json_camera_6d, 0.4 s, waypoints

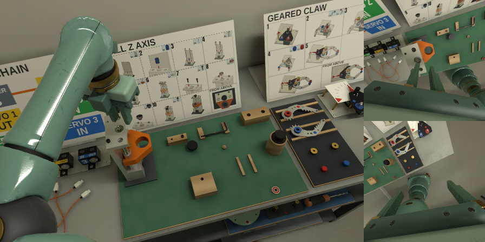R 518 -85 394, 7 58 81, 100 -6 -5, 110. L -140 -9 581, 8 57 81, 96 19 -22, 24. Base. Camera 737, -7 -57 -82
{"right": {"position": [0.518, -0.085, 0.394], "rotation": [-0.021, -0.816, 0.578, 0.997, -0.060, -0.048], "gripper": 0.110}, "left": {"position": [-0.140, -0.009, 0.581], "rotation": [0.282, -0.796, 0.535, 0.956, 0.189, -0.223], "gripper": 0.024}, "base": [0.000, 0.000, 0.000]}

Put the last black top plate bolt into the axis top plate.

{"right": {"position": [0.518, -0.085, 0.394], "rotation": [-0.021, -0.815, 0.579, 0.997, -0.060, -0.048], "gripper": 0.110}, "left": {"position": [-0.076, -0.014, 0.650], "rotation": [-0.263, -0.775, 0.575, 0.962, -0.258, 0.093], "gripper": 0.024}, "base": [0.000, 0.000, 0.000]}
